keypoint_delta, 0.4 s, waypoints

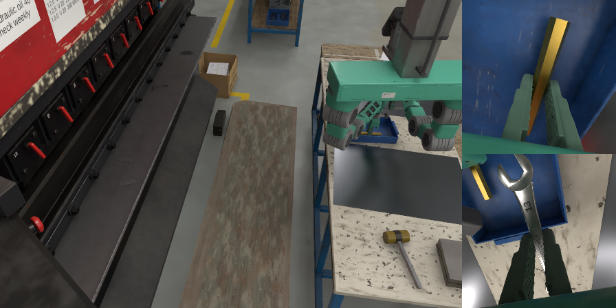R 935 1309 1914, 0 100 0, 6 0 100, 12. L 813 1434 1829, 0 100 0, -6 0 -100, 17. Base. Camera 2247, 0 65 76, 100 0 0

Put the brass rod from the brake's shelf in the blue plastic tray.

R492507499502501513500501489 L499514501501500517499500483 B500500500
